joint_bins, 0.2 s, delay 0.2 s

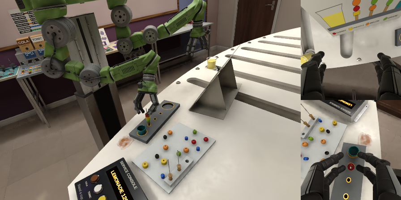R joints -36 -30 83 51 84 152 -50, 413 -108 114, 11 -53 -84, -98 -20 0, 33, tips 18 -25 147, 18 25 147, -18 21 144, -18 -22 145. L joints 34 -5 96 27 74 -163 114, 447 442 241, 0 0 -100, -28 -96 0, 126, tips 18 74 147, 18 -74 147, -18 -74 147, -18 74 147. Torso joints 823. Base. Camera 881 -604 595, -55 65 -52, 80 58 -14

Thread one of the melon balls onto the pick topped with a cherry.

134 146 135 112 112 144 106 68 128 128 128 128 128 128 128 128 128 128 128 128 128 129 126 129 127 129 128 255 128 128 128 128 128 128 128 128 128 128 128 128 129 128 128 128
